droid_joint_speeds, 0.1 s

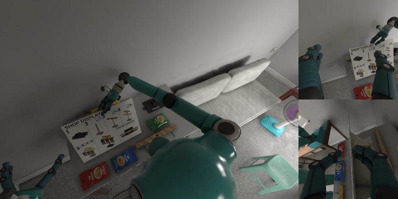R joints 83 9 -34 50 100 -81 60, 500 189 266, -32 79 -53, 86 1 -51, 30, tips 0 -24 145, 12 23 147, -12 23 147. L joints -3 46 82 138 -83 86 -99, 291 455 439, 94 -21 -28, -26 -96 -14, 126, tips 0 75 145, 12 -74 147, -12 -74 147. Torso joints 468. Base. Camera 45 200 968, 47 -35 -81, -50 -86 9

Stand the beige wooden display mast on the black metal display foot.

[-0.04, -0.09, -0.03, -0.09, -0.05, 0.06, -0.08, 0.91, 0.000, 0.000, 0.000, 0.000, 0.000, 0.000, 0.000, 0.000, 0.000, 0.00, 0.00, 0.00, 0.00, 0.00, 0.00, -0.01, 0.00, 0.000, 0.000, 0.000, 0.000, 0.000, 0.000, 0.000, 0.000, 0.000, 0.000, 0.000, 0.000, 0.00]
